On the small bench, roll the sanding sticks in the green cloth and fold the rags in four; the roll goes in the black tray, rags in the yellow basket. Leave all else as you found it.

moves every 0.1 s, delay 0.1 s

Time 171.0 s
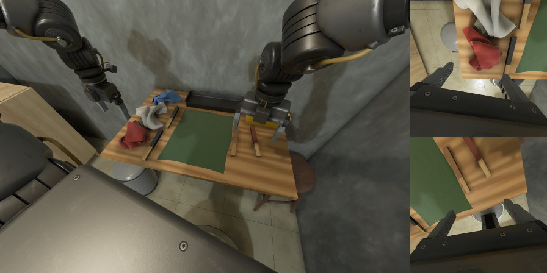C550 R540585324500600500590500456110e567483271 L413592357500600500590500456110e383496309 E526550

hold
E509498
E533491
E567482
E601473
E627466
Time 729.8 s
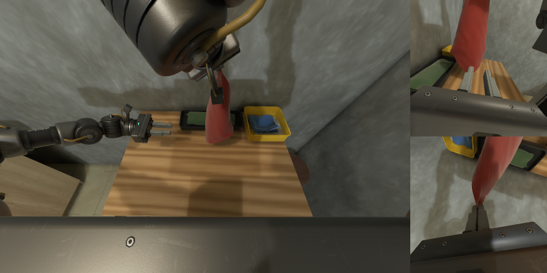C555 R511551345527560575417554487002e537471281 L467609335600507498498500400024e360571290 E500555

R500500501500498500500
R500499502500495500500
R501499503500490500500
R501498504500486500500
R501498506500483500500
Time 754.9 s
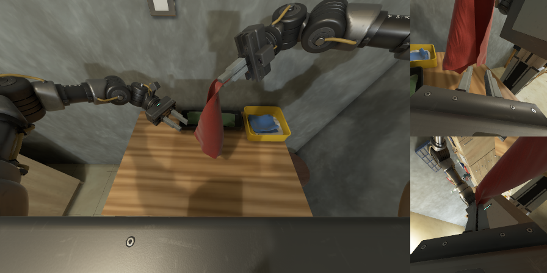C555 R510550323425531441545588489002e616525313 L482600331581521445444500417028e383557316 E500555

hold
hold
hold
hold
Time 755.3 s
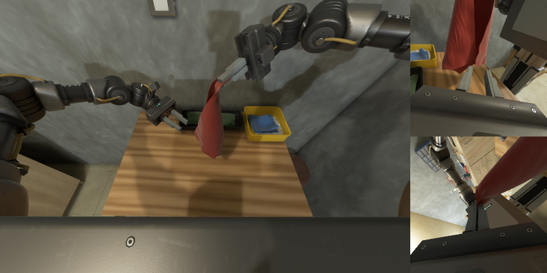C555 R510550323425531441545588489002e616525313 L482600331581521445444500417028e383557316 E500555

hold
hold
hold
hold
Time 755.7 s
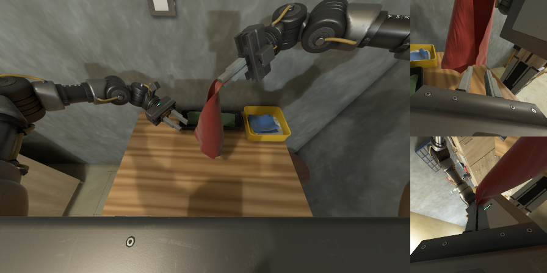C555 R510550323425531441545588489002e616525313 L482600331581521445444500417028e383557316 E500555

hold
L502500499
L506501497
L511502493
L515503490
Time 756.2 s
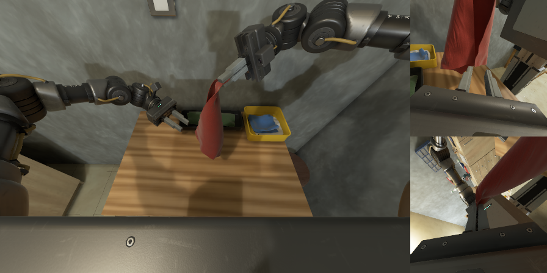C555 R510550323425531441545588489002e616525313 L483600330581521445444500417028e383557317 E500555

L517503489
L518503489
L517503490
L515503491
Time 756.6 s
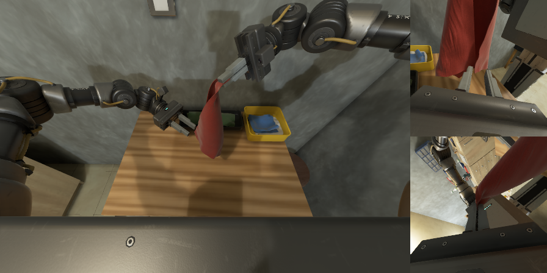C555 R510550323425531441545588489002e616525313 L490601326581521445444500417028e385559318 E500555

L510502493
L506501496
hold
L501500499
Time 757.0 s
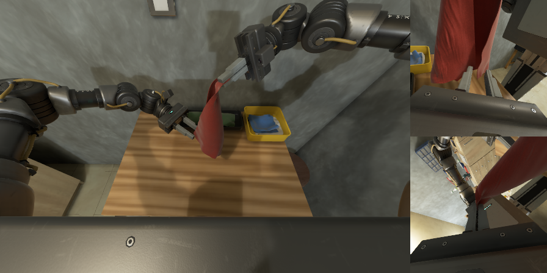C555 R510550323425531441545588489002e616525313 L494602323581521445444500417028e387561319 E500555

hold
L500500500500500500472
hold
hold
hold
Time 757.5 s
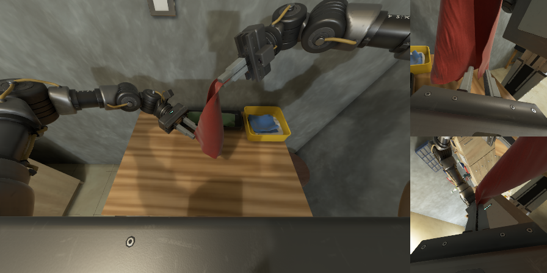C555 R510550323425531441545588489002e616525313 L494602323581521445444500417017e387561319 E500555

hold
hold
hold
hold
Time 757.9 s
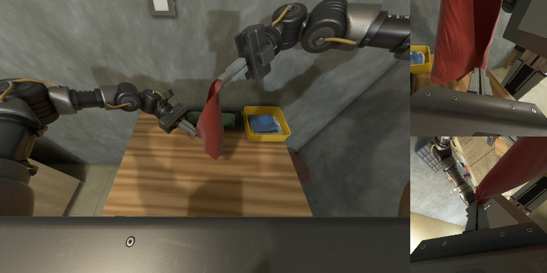C555 R510550323425531441545588489002e616525313 L494602323581521445444500417002e387561319 E500555

hold
hold
hold
hold
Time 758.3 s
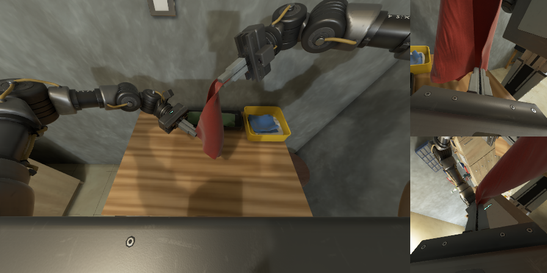C555 R510550323425531441545588489002e616525313 L494602323581521445444500417002e387561319 E500555

hold
hold
hold
hold
hold
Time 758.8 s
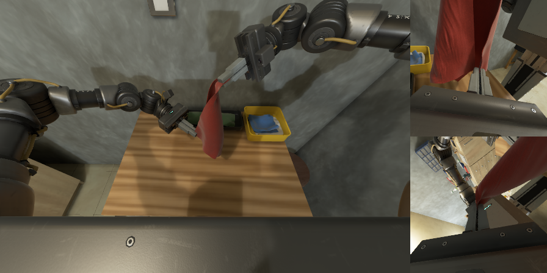C555 R510550323425531441545588489002e616525313 L494602323581521445444500417002e387561319 E500555

R502500500499501500500 L500498500500499501500
R504501500496502499500 L500496500501499503500
R509502500493505498500 L500493501501498505500
R513502501490508497500 L500491501501498507500
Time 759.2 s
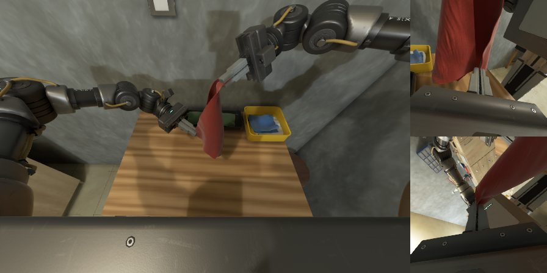C555 R511550323424530442546588485002e617526312 L494601324581523446445499417002e387560318 E500555

R515502501488510496500 L500489502501497509500e498479500
R515503501487510496500 L500487502501497509500e499475500
R516503501487510496500 L499487502501496510500e497477500
R516503502487510496500 L498488502501497510500e498481500
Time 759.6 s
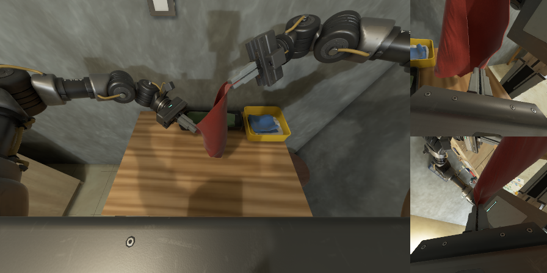C555 R517551323418525448547581465002e624530308 L493597324580533450448494415002e386552319 E500555

R515503502487510496500 L499487502501497509500e501481499
R515504502487510495500 L499488502501497509500e500478500
R516504502487510495500 L499488502501496510500
R516504502487510496500 L499487503501496510500
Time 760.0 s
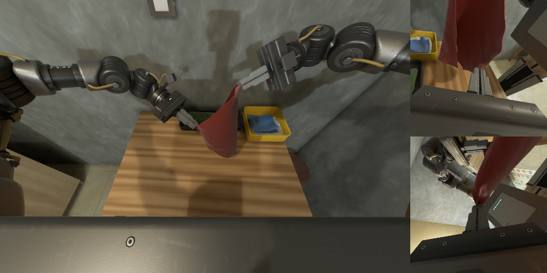C555 R523553324413521455545570445002e632535303 L493592325577544454454489412002e386545318 E500555

R515504501487510496500 L499487502500497509500
R516503502487510496500 L499487502501497509500
R516504502487510496500 L500488502501497510500
R517505502487510496500 L500488502501497510500
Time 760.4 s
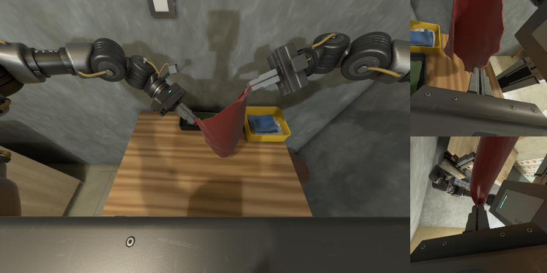C555 R530555325408519465539555426002e640539294 L493587326572556459460484410002e387535318 E500555

R518505502487510496500 L502488502501497510500
R519504502487510496500 L503488502501496510500
R519505502487510496500 L504489502501496510500
R520506502487510495500 L505489502501496510500
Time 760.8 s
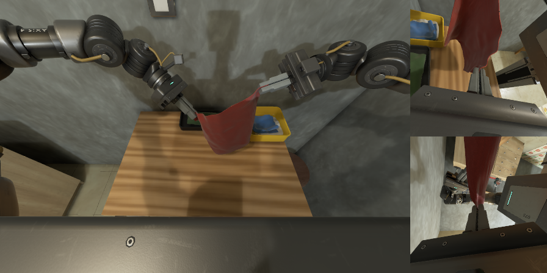C555 R536556326405518474531540414002e644541288 L493583327567564462467481408002e390528318 E500555

R522507502487510495500 L507489502501497510500
R523507502487510496500 L509490502501497510500
R525508502487510496500 L513491502501496510500
R527509502487510496500 L516491502501496510500
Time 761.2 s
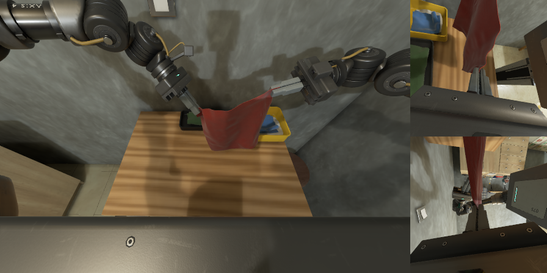C555 R545559327403520484521522405002e650543279 L496579328559573466474478406002e397520319 E500555

R530510502487510495500 L520493502501496511500
R533511502487510495500 L524494501501496512500e540476503
R535511502487510495500 L528495502501496512500e544477502
R538512502487510496500 L531495502501496511500e548479501
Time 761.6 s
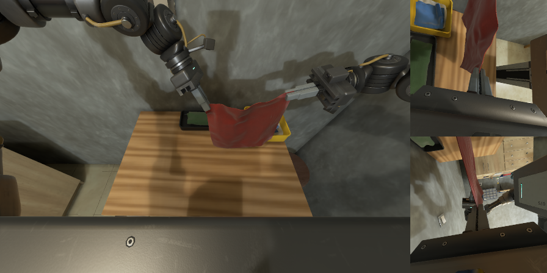C555 R557563328403524493508504400002e654545269 L505576329549582470482476405002e409512320 E500555

R539513502487510496500 L532496501501495511500
R539514502488510496500 L533496501502495511500
R539515502489509496500 L533498502502496510500
R540516503490508496500 L535500503501497509500
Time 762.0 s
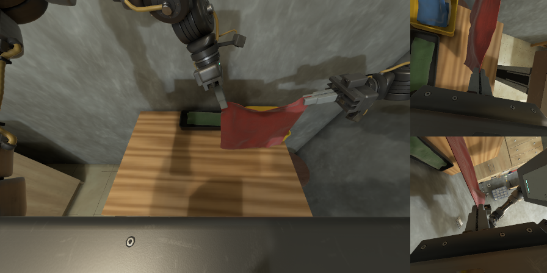C555 R573568328404528502494487401002e657546259 L517574329537589474492475403002e429504320 E500555

R540516503491506497500 L535504503501497507500
R539516503494504498500 L536508503501498506500
R537516503496503498500 L535510503
R534516503 L533512503
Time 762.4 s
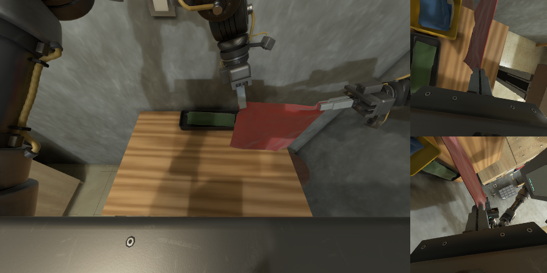C555 R591576329406532507485476404002e659548254 L533577331529593476497476403002e454503317 E500555

R530514503 L529512503
R525512503e499495506 L524511502
R520509502 L519509502
R515507501 L515506501
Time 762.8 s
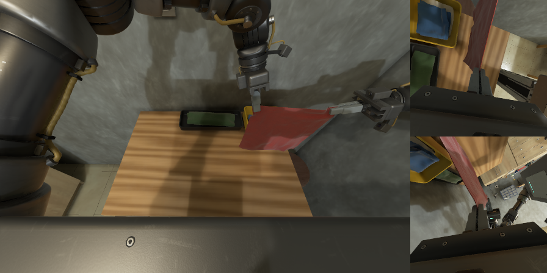C555 R601580330406533507484475404002e658547255 L543580331529593476497476403002e463506317 E500555

R510505500 L511504501
R506503501 L507503500
R503501501
hold
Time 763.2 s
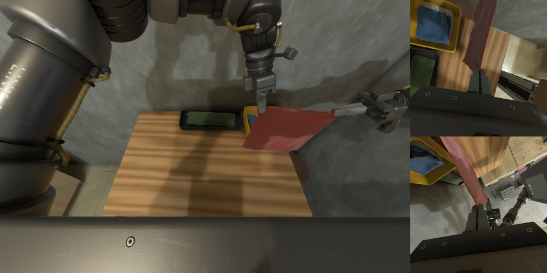C555 R605582331406533507484476404002e658546256 L547582332529593476497476403002e468509316 E500555

hold
hold
hold
hold
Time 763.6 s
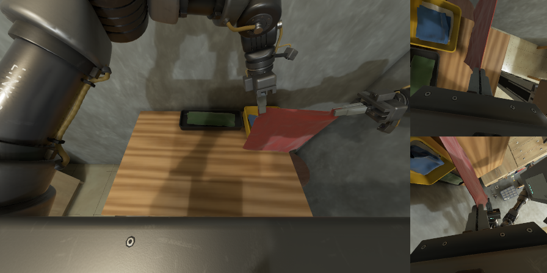C555 R605582331406533507484476404002e658546257 L547582332529593476497476403002e468509316 E500555

hold
hold
hold
hold
hold
